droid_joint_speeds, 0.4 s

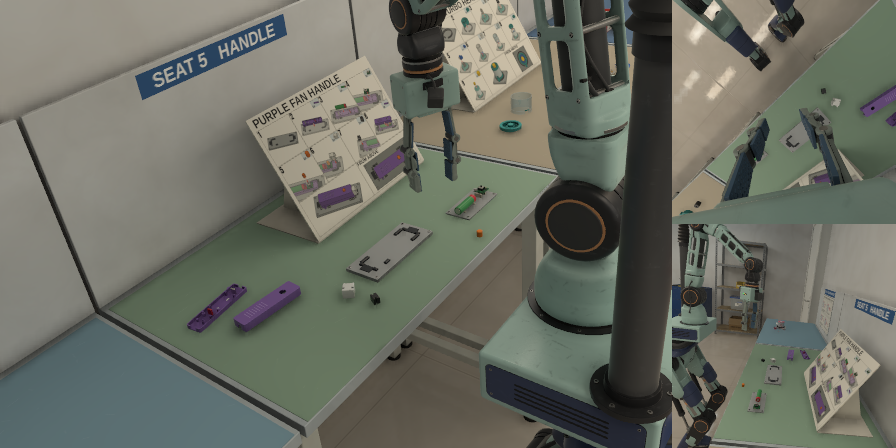R joints -3 3 -26 122 1 56 6, 356 -137 236, -1 0 -100, 49 87 -1, 56. Torso joints 353. Base. Camera -246 725 785, 60 -61 -51, -76 -63 -14

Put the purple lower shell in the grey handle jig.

[-0.25, 0.49, 0.18, -0.30, 0.23, -0.16, 0.84, 0.59, 0.000, 0.000, 0.000, 0.000]
